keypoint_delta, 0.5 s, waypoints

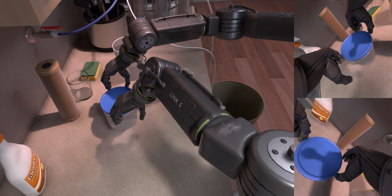R -131 490 534, 0 100 0, -100 0 -6, 46, tips 10 12 104, 16 70 105, 3 70 105, -10 71 102, -23 73 92. L -81 491 401, 1 100 0, 99 -1 -16, 50, tips 13 -8 104, 18 -71 106, 3 -70 105, -10 -71 102, -23 -73 92. Camera 1506, -5 72 69, 100 7 0

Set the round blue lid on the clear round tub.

R499503496504500500495500499t502498501i501499500m500501500r500501500l500500500 L499508499504501500496501503t500500500i503496500m500500500r500499500l500500500
